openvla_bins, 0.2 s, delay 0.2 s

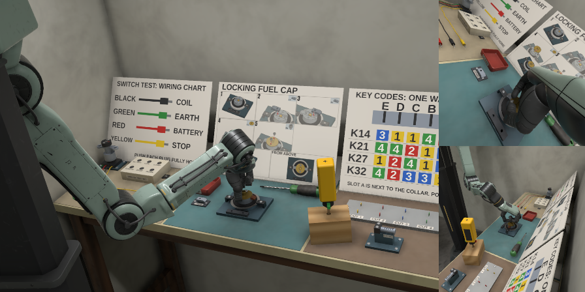R 56 147 1676, 12 88 46, 1 -47 88, 5, tips 22 38 128, 24 74 130, 8 53 89, -13 49 79. Camera 949, -16 -87 -46

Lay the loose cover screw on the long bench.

128 128 128 128 128 128 0 128 130 128 128 126 128 128 128 128 128 128 128
